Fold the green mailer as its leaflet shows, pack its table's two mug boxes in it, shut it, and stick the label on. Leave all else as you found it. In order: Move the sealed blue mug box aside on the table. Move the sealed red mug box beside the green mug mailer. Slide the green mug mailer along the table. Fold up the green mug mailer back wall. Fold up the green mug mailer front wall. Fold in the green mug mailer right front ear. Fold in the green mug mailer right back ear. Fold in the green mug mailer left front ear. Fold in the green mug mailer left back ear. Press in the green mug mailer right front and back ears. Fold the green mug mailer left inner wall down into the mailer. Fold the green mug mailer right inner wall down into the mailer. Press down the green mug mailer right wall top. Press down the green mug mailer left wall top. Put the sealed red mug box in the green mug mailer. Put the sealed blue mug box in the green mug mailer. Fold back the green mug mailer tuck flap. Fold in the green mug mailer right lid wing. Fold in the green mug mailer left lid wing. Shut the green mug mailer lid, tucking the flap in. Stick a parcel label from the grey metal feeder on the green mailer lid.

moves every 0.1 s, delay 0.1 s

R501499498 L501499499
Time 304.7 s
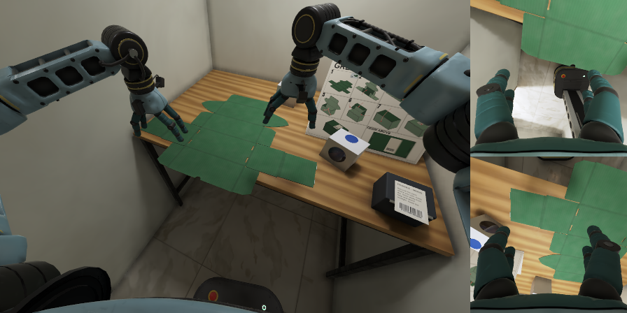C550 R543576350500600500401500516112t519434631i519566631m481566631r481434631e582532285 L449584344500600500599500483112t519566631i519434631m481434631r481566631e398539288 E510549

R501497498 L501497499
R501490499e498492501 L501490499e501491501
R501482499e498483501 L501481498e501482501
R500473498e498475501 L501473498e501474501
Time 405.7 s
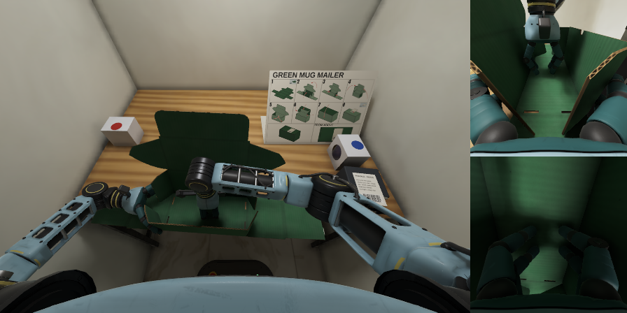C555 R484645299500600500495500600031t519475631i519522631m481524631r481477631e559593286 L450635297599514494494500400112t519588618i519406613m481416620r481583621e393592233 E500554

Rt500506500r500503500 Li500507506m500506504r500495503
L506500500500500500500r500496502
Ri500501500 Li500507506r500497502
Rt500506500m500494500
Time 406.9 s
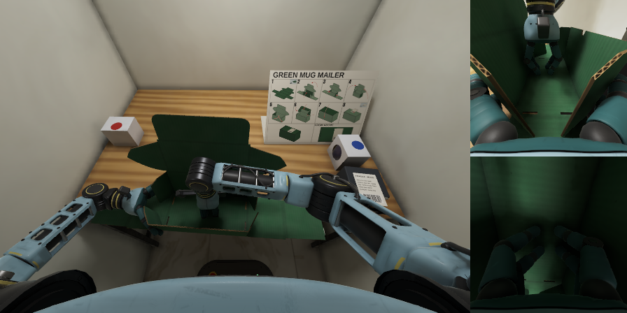C555 R484645299500600500494500600019t518480632i519515631m481518632r481486631e560593286 L451635296599514494494500400112t519591615i519407614m481416621r481584621e393592232 E500554

Rt500530484i500463475m500460474r500537474
R502507501t501528484i500465473m500464473r500535472 L503501500500500500500r500497502
Rt500518490i500475482m500472480r500528479 Lt500498501
Rt500516492i500479486m500475484r500525483 Li500501501
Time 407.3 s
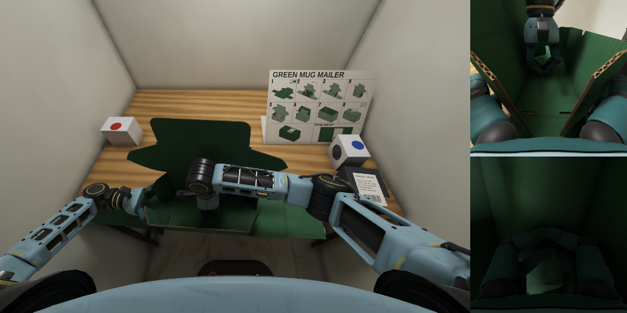C555 R484646299500600500495500600000t518493626i519502625m481506626r481496626e559593285 L451635296599514494494500400112t519591616i519408615m481416621r481582621e393592232 E500554

Rt500494504i500506504m500504503r500496503 Lm500506503
Rt500502500i500494498m500492497r500508497 Lr500497502
Rt500510496i500482491m500481490r500519490
Rt500511495i500480489m500479489r500520489 Lr500497502
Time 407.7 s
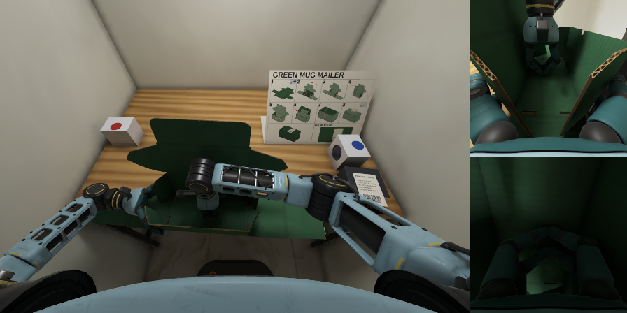C555 R484646299500600500495500600000t518492627i519503627m481507627r481495627e559593285 L451635296599514494494500400112t519589617i519408615m481417621r481582622e393592232 E500554

R504492493500503500500t500507497i500487492m500484492r500514492 Lm500506504
R506473486500506500500t500496501i500503499m500500499r500498499 Lt499500500
R510457483500497501500t500485503i500519504m500515503r500483503 L502500499t499501500i500504503m500505503
R514452484500481501500t500483503i500522504m500519503r500480503e513479517 Lm500504503
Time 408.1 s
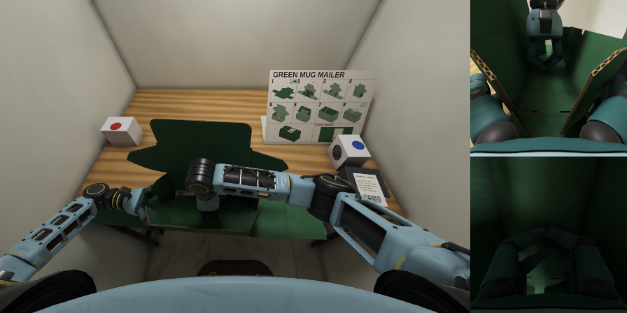C555 R485638295500600501498499600002t518488629i519507627m481508628r481492628e561593285 L451635296599514494494500400112t519589617i519409616m481418622r481582622e393592231 E500554

R517459489499466500500e516471522
R519467494499457499500e516470521 Lt500498502m500502502
R518473496499452499500e516469518 Lm500502501
R518476497499450499500e517467517 Li500501501
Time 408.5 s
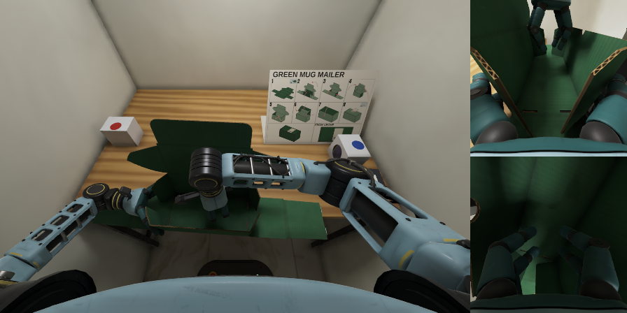C555 R490627293500600501461499592033t518475631i519524631m481524631r481476631e565585291 L451635296599514494494500400112t518590617i519411618m481418622r481582622e393592231 E500554

R518477498499449499500e517469514
R518478498499449500500e516474510 Li500502502m500503502
R520477498499450500500
R524478497499451500500 Lt500499500
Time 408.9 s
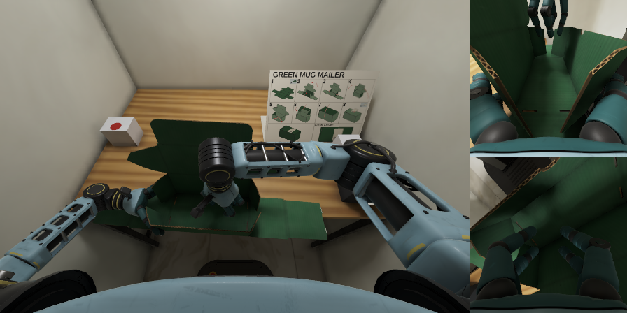C555 R496619292500600501415499553034t518475631i519525631m481525631r481475631e571575296 L451635296599514494494500400112t519589618i519411618m481418622r481582622e393592231 E500554

R534482497499459499500
R546488496499470499500
R556493496500483500500
R560498495 Li500501501
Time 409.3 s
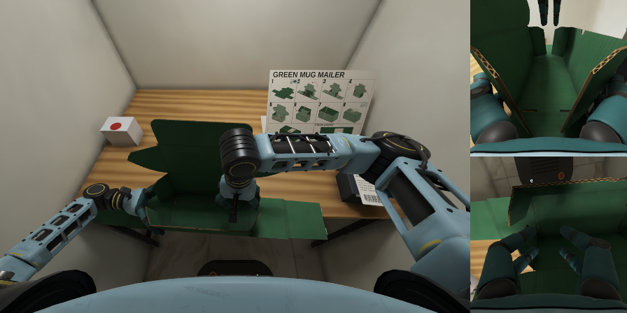C555 R511613291500600500400500508034t518475631i519525631m481525631r481475631e587569294 L451635296599513494494500400112t518588618i519412618m481419622r481582622e393592231 E500554

R547500495
R527501497499500499500 Lm500503502
R510500498
hold
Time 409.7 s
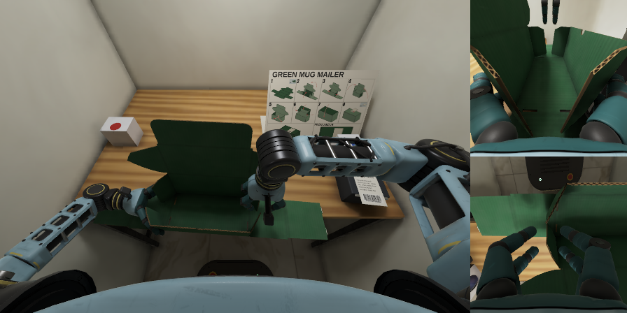C555 R522613291500600500400499506034t518475631i519525631m481525631r481475631e598568289 L451635296599514494494500400112t518588618i519411618m481419623r481582622e392592231 E500554

Lt500498501i500503502m500505502r500495502
Lm500504502
hold
hold
